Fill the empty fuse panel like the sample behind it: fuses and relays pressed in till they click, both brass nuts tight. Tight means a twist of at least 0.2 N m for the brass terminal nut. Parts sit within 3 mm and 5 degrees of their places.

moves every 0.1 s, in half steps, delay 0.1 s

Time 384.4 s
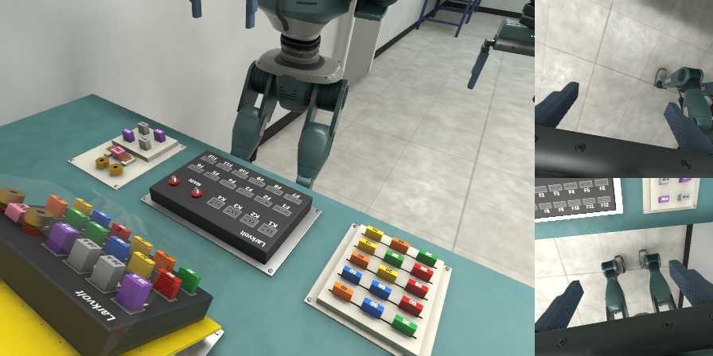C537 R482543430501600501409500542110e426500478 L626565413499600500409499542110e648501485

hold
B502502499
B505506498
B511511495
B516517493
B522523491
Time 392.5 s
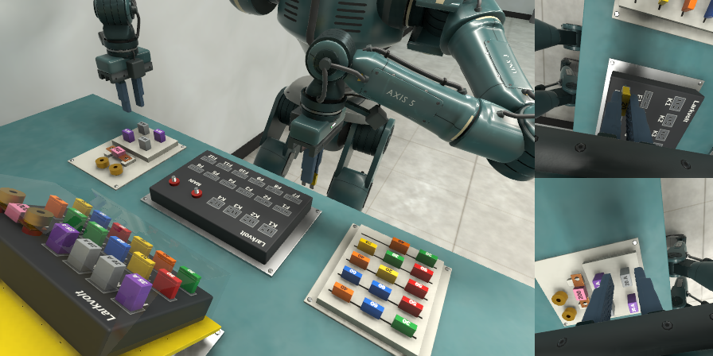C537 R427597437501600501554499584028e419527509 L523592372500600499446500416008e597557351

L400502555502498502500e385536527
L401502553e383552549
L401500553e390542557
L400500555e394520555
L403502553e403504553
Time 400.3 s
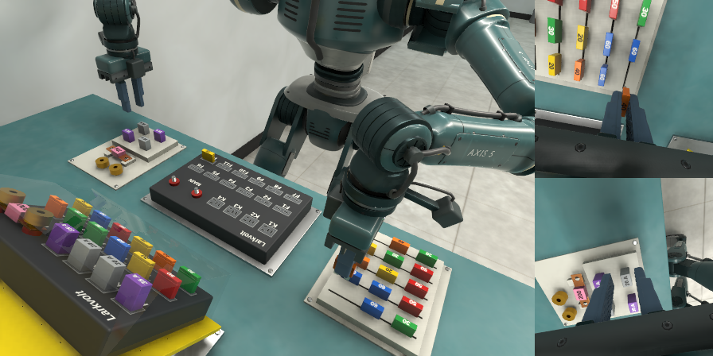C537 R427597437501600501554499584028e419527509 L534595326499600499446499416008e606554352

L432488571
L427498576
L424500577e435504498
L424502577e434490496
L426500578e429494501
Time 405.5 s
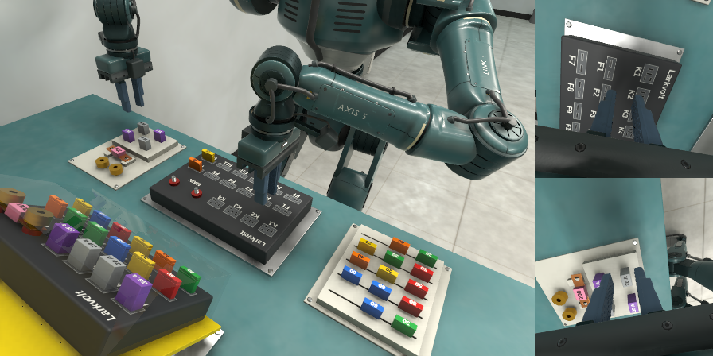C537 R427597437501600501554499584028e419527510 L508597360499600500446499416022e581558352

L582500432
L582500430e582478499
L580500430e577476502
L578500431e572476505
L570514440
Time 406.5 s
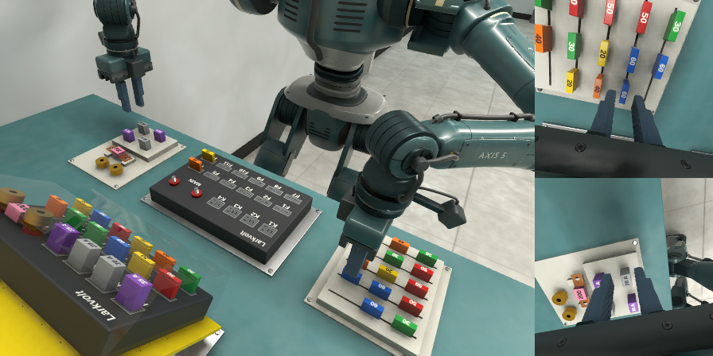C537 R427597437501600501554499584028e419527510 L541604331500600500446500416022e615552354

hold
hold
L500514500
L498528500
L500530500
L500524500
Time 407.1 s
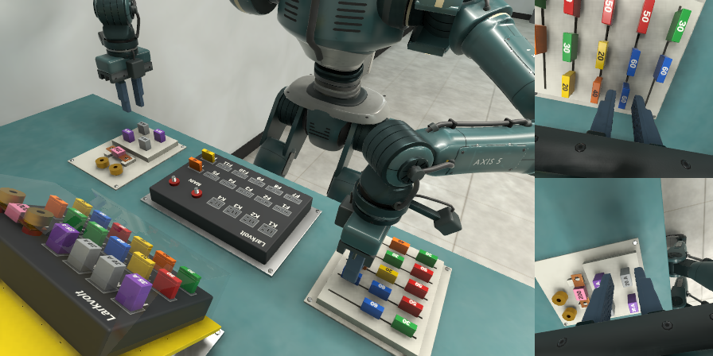C537 R427597437501600501554499584028e419527510 L541607331500600500446500416022e614554354

hold
hold
L500500500500500500478
hold
hold
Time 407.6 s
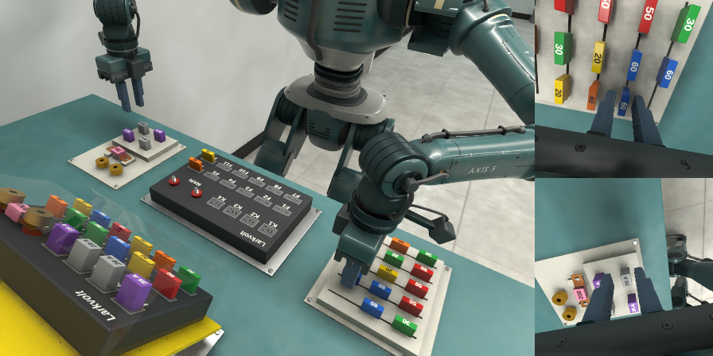C537 R427597437501600501554499584028e419527510 L541611331500600500446500416019e614555355

hold
hold
hold
L500496500
L500470500
L498442502
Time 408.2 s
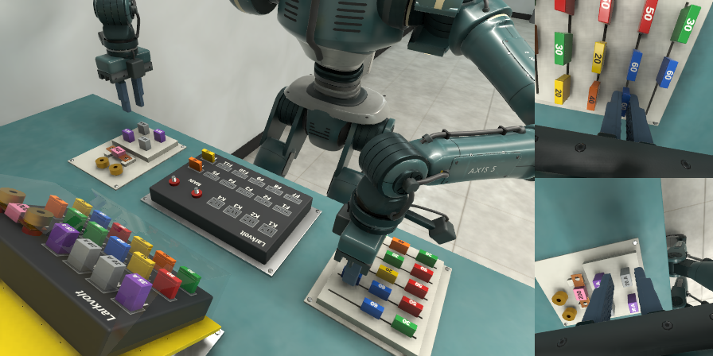C537 R427597437501600501554499584028e419527509 L541610331500600500446500416008e614555355

L490422512
L477418526
L456444551
L436478569e443506487
L428496580e435512490
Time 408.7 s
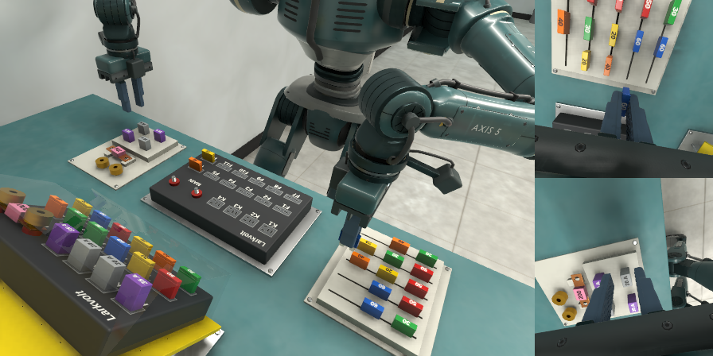C537 R427597437501600501554499584028e419527509 L536593337500600500446500416008e610551352

L428500580e430516493
L428500580e423518498
L428500580e422518502
L428502580e417516507
L428502582
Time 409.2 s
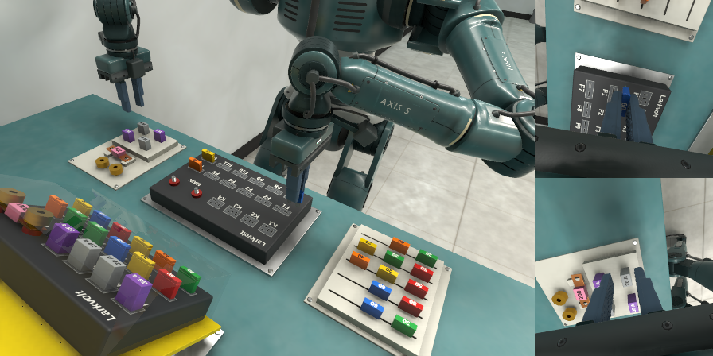C537 R427597437501600501554499584028e419527509 L516592359500600500446500416008e590555350

L428500580
L428500580
L428500580
L428502578e411534552
L434512571e420550566
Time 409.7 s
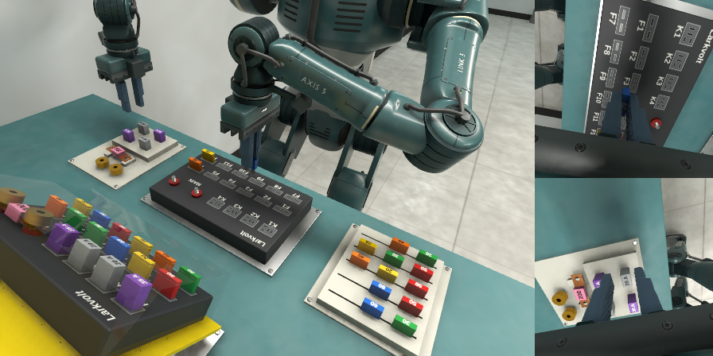C537 R427597437501600501554499584028e419527509 L497592382500600499446500416008e565558356

L446524561e440544562
L468530539e468528539
L489532516
L498522502
hold
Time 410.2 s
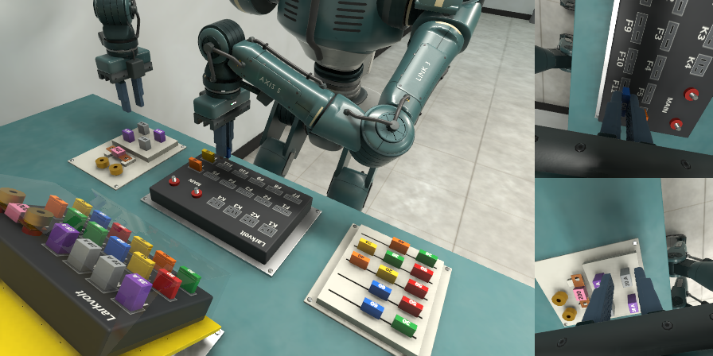C537 R427598437501600501554499584028e419527509 L485598395500600499446499416008e552568369

hold
hold
L500508502
L500516502
L500520502
L500522500
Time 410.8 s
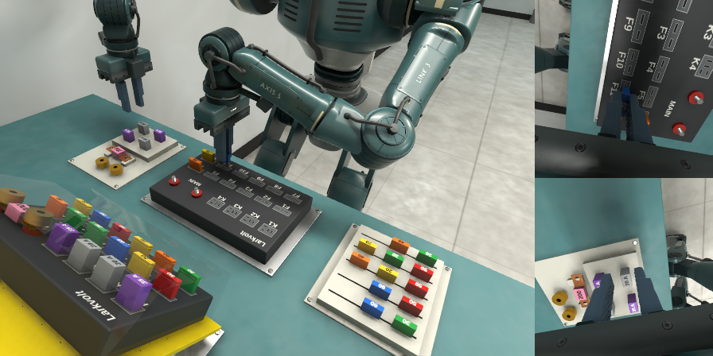C537 R427597437501600501554499584028e419527509 L485601395500600499446499416008e553569369

L500526500
L500532500
L500528500
hold
L500508500
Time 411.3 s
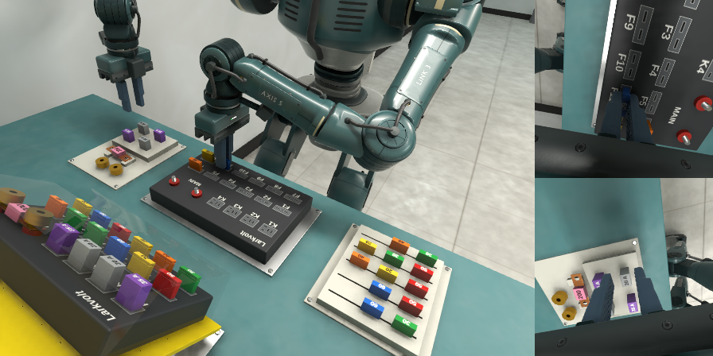C537 R427597438501600501554499584028e419527509 L485605395499600499445499416008e554571370

L500498500
L500496500
hold
hold
hold
L500496500498500500514
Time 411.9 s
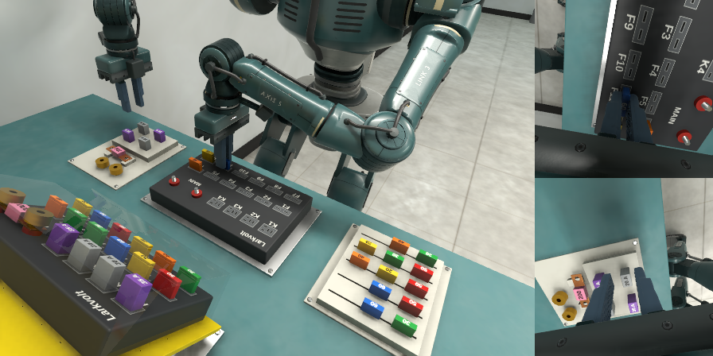C537 R427597437501600501554499584028e419527510 L485605395500600499446499416008e554571370

hold
L502498500500500500500
hold
L502496498
L505474493
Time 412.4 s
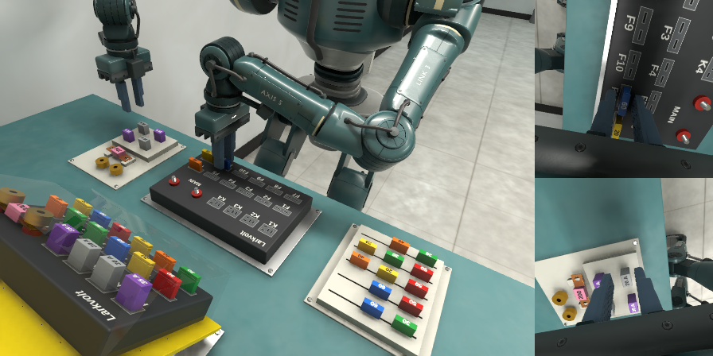C537 R427597437501600501554499584028e419527509 L485604395500600499446499416022e554571370

L514454480
L539464454
L562484428e567490456
L571498416e585480447
L571500416e591470448
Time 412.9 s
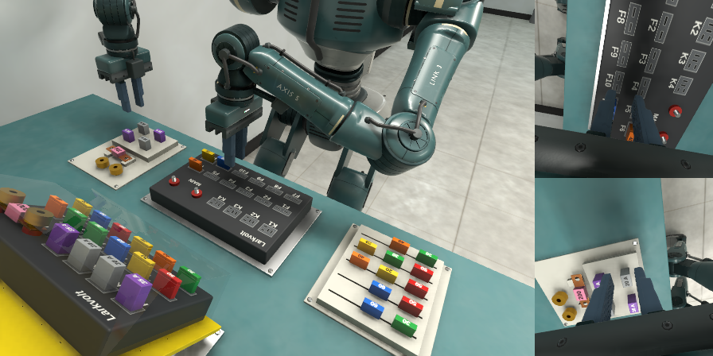C537 R427598437501600501554499584028e419527510 L493597386500600499446499416022e561568363

L573500416e591474460
L573498416e589482472
L572500418e587484482
L570500418
L573500416
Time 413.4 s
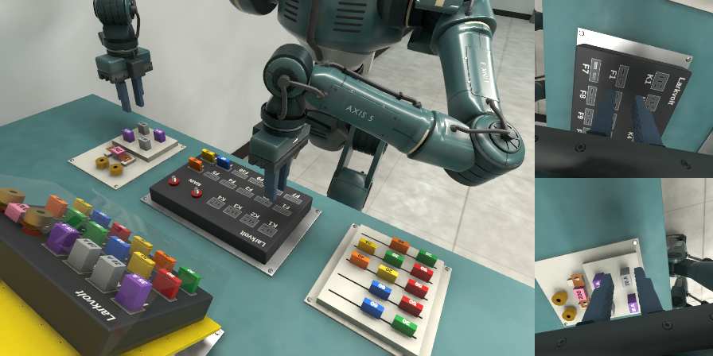C537 R427597437501600501554499584028e419527510 L512597362499600499446499416022e586562354

L571500416
L571500416
L571500416
L573500416
L573498416
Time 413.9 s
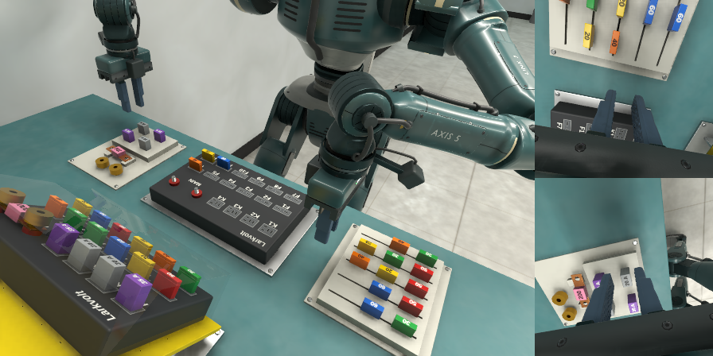C537 R427597437501600501554499584028e419527509 L532597339500600500446500416022e606557353

L571498416e546470503
L569502415e536474503
L565512423
L555524437
L534534462
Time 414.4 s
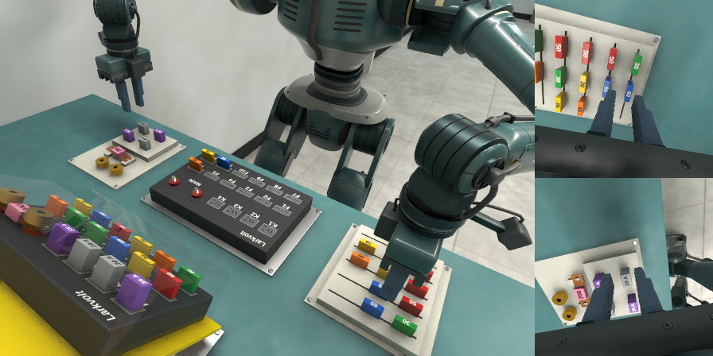C537 R427597437501600501554499584028e419527509 L551598317500600500446500416022e617551354

L513536484
L501524496
hold
hold
hold
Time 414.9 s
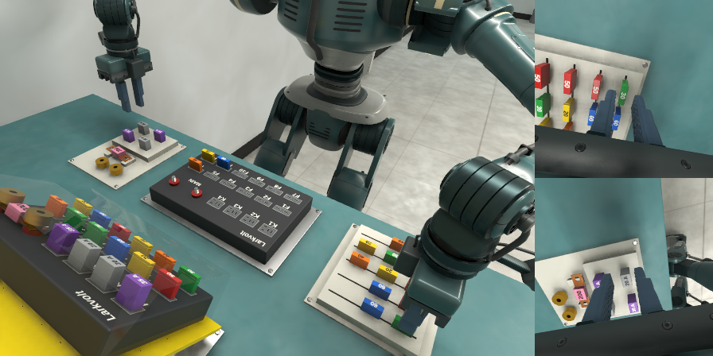C537 R427597437501600501554499584028e419527509 L556605311500600500446500416022e618552355

L500514500
L502528500
L502530502
L500522500
L500512500
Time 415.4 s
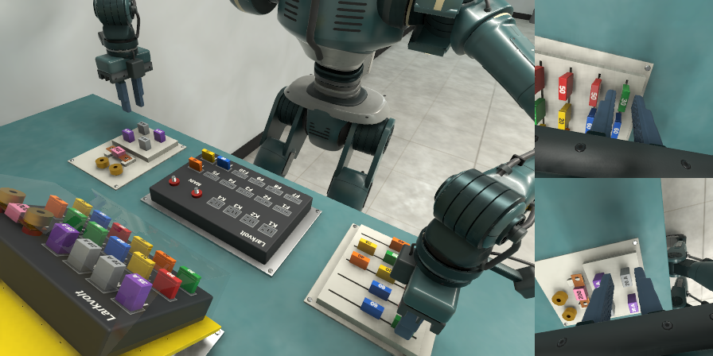C537 R427597437501600501554499584028e419527509 L556609311500600500446500416022e618554356

hold
hold
L500500500500500500478
hold
hold
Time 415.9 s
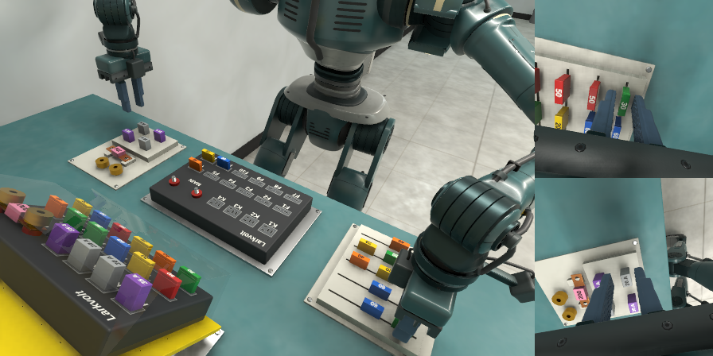C537 R427597437501600501554499584028e419527509 L556611311500600500446500416019e618554356

hold
hold
hold
L500496500
L500472500
L498442502
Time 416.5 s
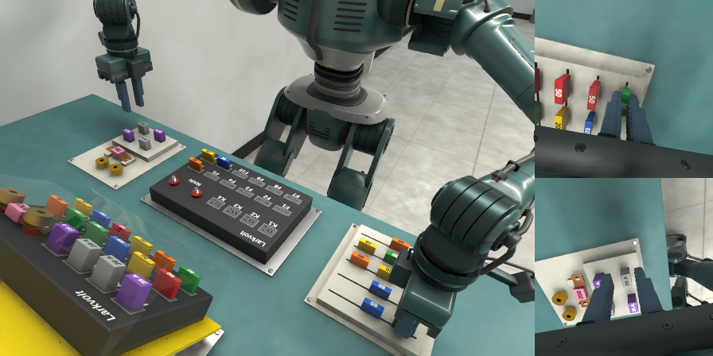C537 R427597437501600501554499584028e419527509 L556610311500600500446500416008e618554356

L488420510
L475418524
L455446546
L435476565e470500488
L425496573
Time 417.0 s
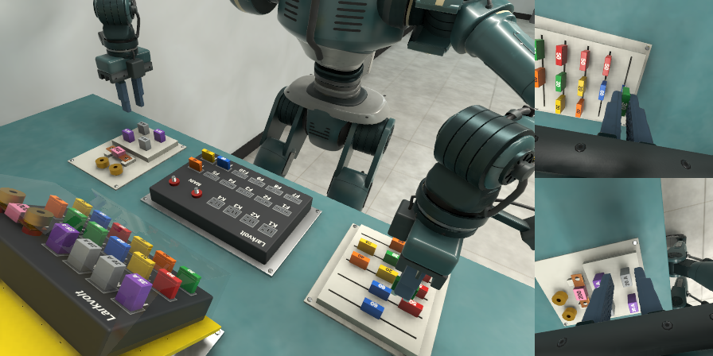C537 R427597437501600501554499584028e419527509 L550593317500600500446499416008e616550354

L423500575
L425502575
L425502575
L423500575e436508492
L423500573e435494490
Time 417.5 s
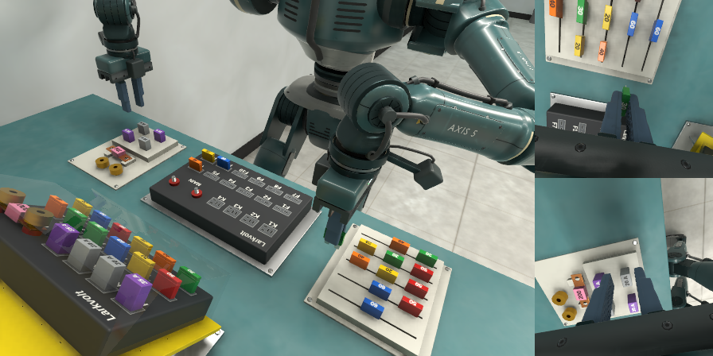C537 R427597437501600501554499584028e419527509 L529592338500600499446500416008e603555352

L423500573e430500495
L423500575e422510504
L425500575e419512509
L425502575e418510513
L423502573
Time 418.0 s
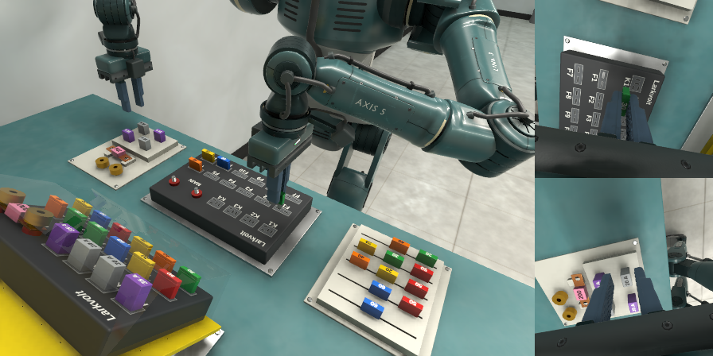C537 R427597437501600501554499584028e419527509 L508592358500600499446499416008e582556351

L421500573
L423500575
L425502573
L433510567
L443522556
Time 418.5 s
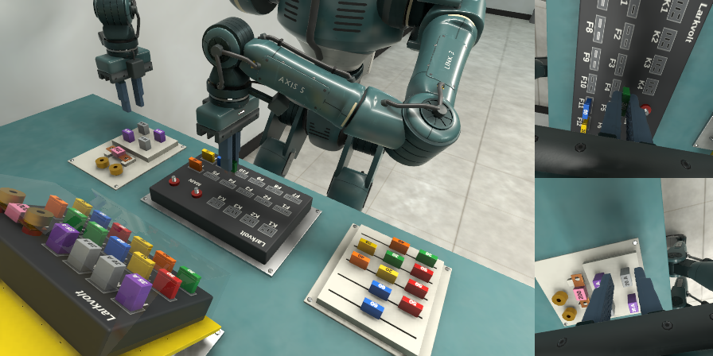C537 R427597437501600501554499584028e419527509 L488592379500600499446499416008e558558359

L465530536
L485532514e492508509
L498520502
L500508500
hold
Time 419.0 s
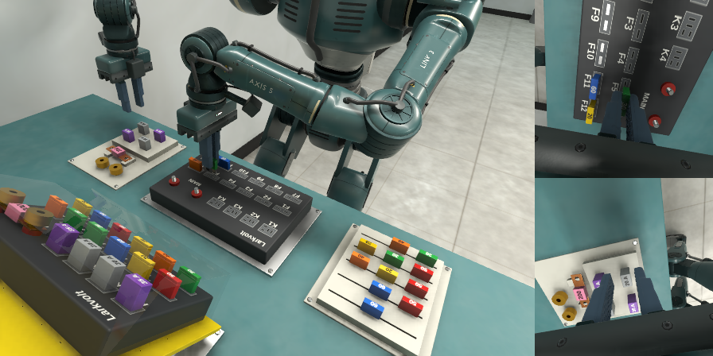C537 R427598437501600501554499584028e419527510 L479599387500600499446499416008e550559364

hold
L502506498
L502514498
L500520498
L500524500
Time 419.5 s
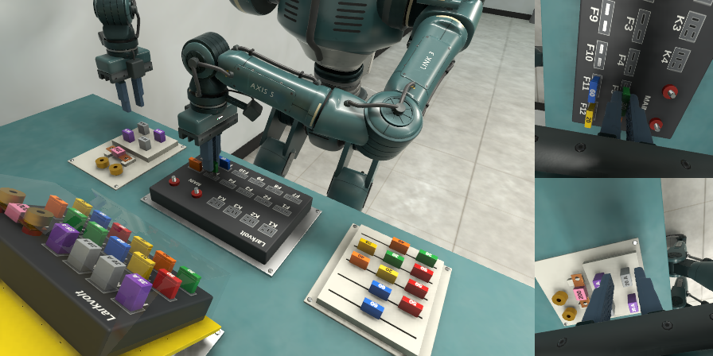C537 R427597437501600501554499584028e419527510 L479601387500600499446499416008e551560364

L500528500
L500532500
L500528500
hold
L502508500
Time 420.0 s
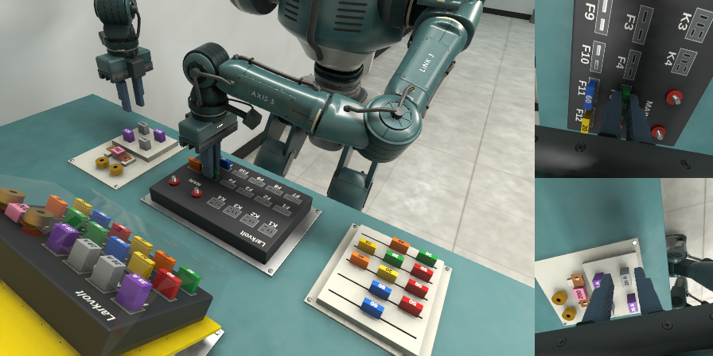C537 R427597437501600501554499584028e419527510 L479605387499600498446498416008e552562365

L502498500
L502496500
hold
hold
hold
L500496500500500500514
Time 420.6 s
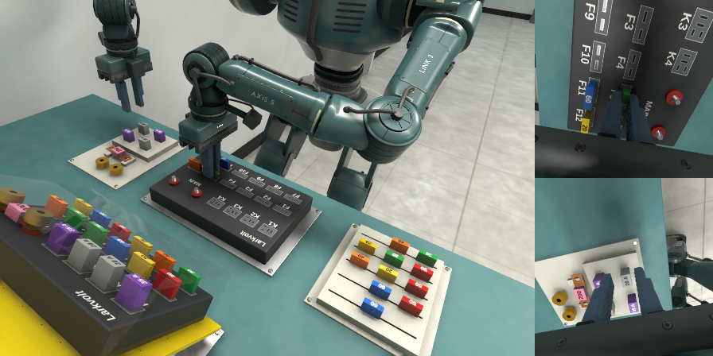C537 R427597437501600501554499584028e419527510 L479605387499600499446499416008e552562365

hold
hold
hold
L502496498
L509474496
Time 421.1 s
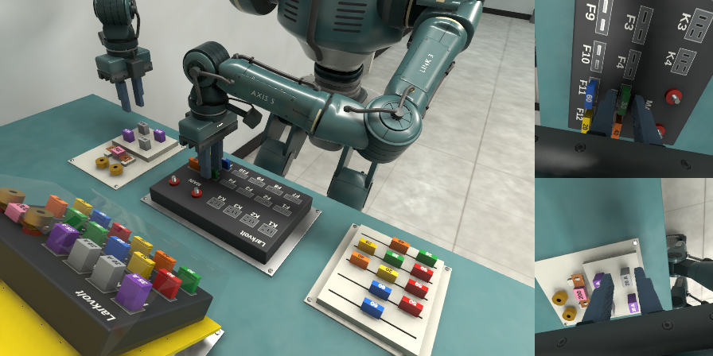C537 R427597437501600501554499584028e419527510 L479604387499600499446499416022e552562365

L518456489
L548464472e540486469
L578484455e575496459
L593496446e593502460
L595500447
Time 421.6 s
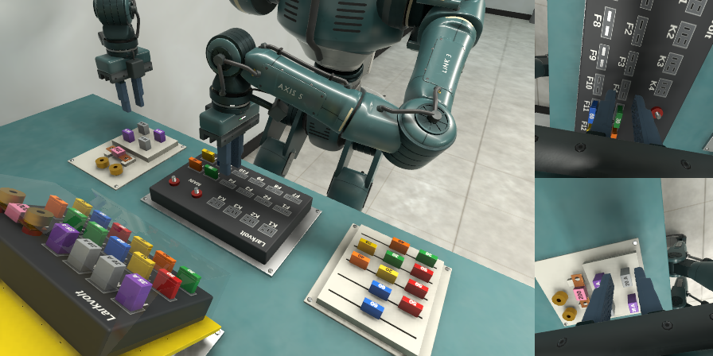C537 R427598437501600501554499584028e419527510 L492597379499600499446498416022e561560358

L593500448
L593500448
L593500446
L593500446500500498500
L593500448e602478499
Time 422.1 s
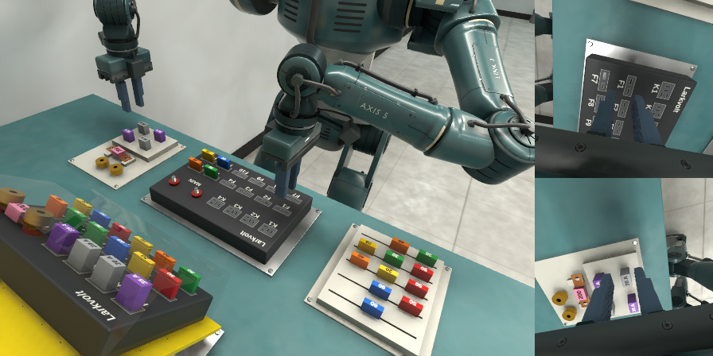C537 R427597437501600501554499584028e419527510 L518597364499600499446499416022e589560352

L593500448e601472505
L591500448e597474512
L591500448e594470518
L592498446
L593498446
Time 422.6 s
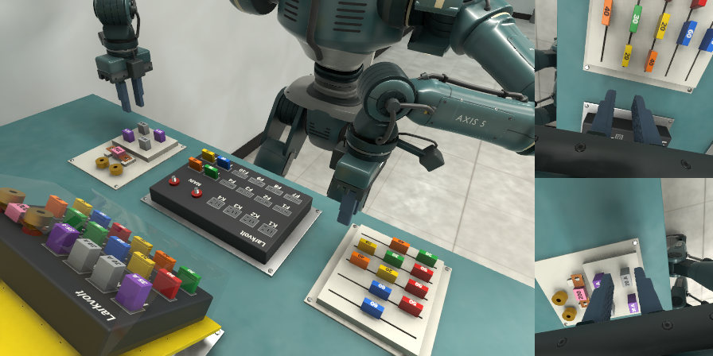C537 R427598437501600501554499584028e419527510 L543597350499600500446499416022e616553355

L593498446
L589502449
L580514454
L566528462
L539534477
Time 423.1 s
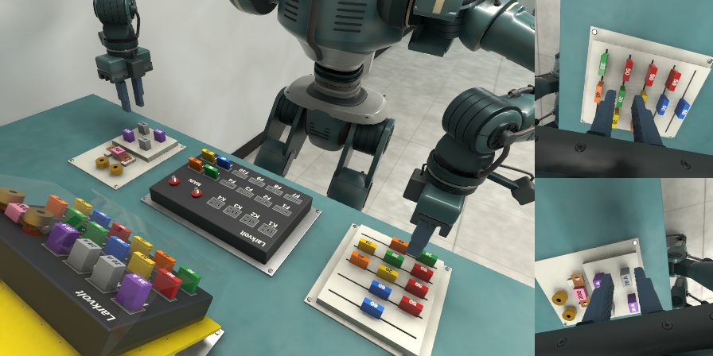C537 R427597437501600501554499584028e419527510 L567599336499600500446500416022e637543364

L516534491
L505520497
hold
L500502500
hold
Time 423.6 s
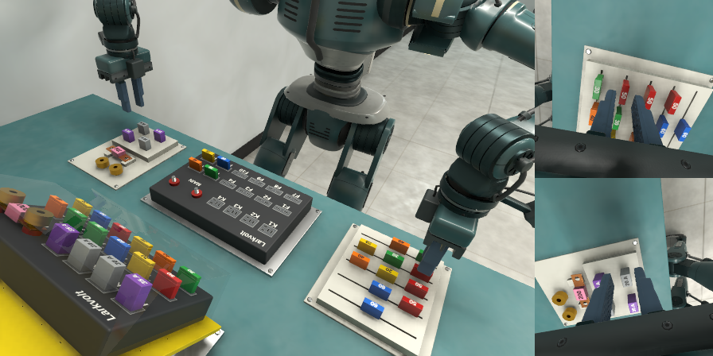C537 R427597437501600501554499584028e419527510 L571604334499600500446500416022e640543366

hold
hold
L500514500
L500526500
L500528500
L498524500
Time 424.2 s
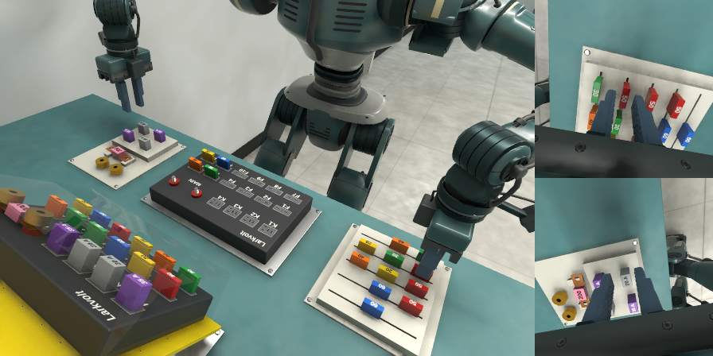C537 R427597437501600501554499584028e419527510 L571608334500600500446500416022e640544366

hold
L500504500
hold
L500500500500500500478
hold
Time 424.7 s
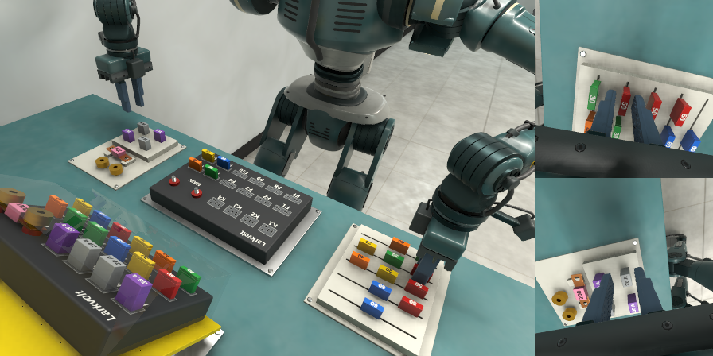C537 R427597437501600501554499584028e419527509 L570611334500600500446500416022e639545366

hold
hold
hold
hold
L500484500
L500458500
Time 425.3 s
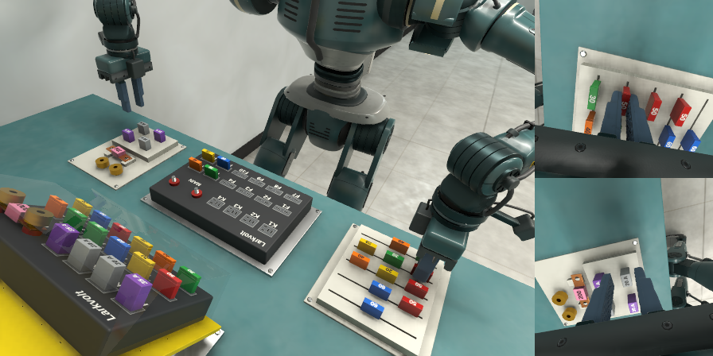C537 R427597437501600501554499584028e419527510 L570611334500600500446500416008e639545366

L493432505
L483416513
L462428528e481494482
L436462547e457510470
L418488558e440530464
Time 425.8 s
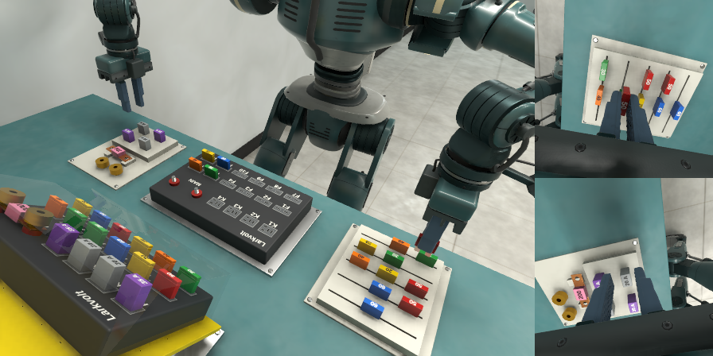C537 R427597437501600501554499584028e419527509 L566594337499600500446499416009e638542364

L413498561
L413500561
L415502561
L415502561
L415502561
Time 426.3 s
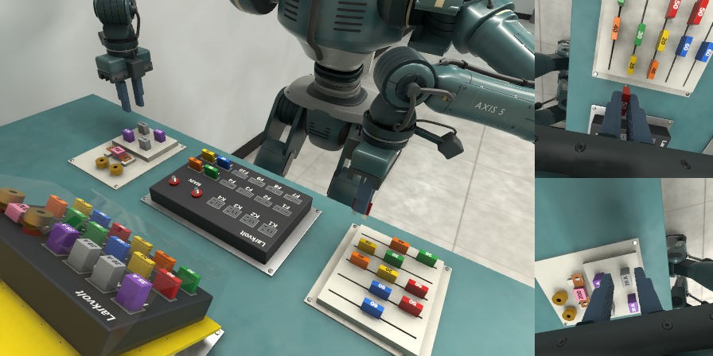C537 R427597437501600501554499584028e419527509 L543592354500600500446500416008e618551355

L413500563
L413500561e398518491
L413500561500500502500e397510497
L413500561e399492497
L413502561e396504511
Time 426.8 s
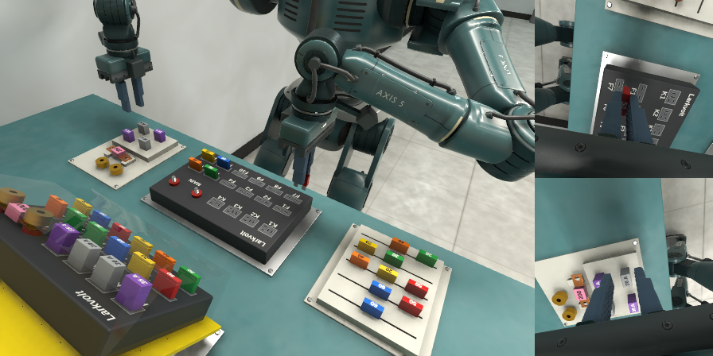C537 R427597437501600501554499584028e419527509 L519592371500600499446499416008e590557351

L413502561e393544539
L420508558e400560557
L427516552e419544554
L448526537e448528539
L474534518
